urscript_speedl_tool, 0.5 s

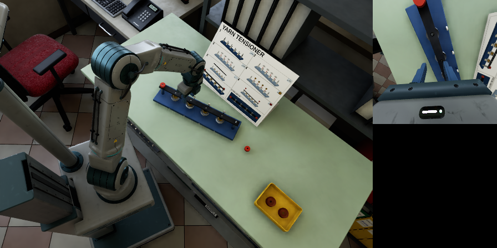R 77 919 602, -1 100 0, 69 1 73, 42. Base. Camera 1040, 7 89 45, 100 -7 0

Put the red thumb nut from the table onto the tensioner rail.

speedl(in_tool([-0.231, 0.019, 0.019, 0.00, 0.00, -1.23]), a=5)
rq_move(157)
set_base([0.000, 0.000, 0.000])
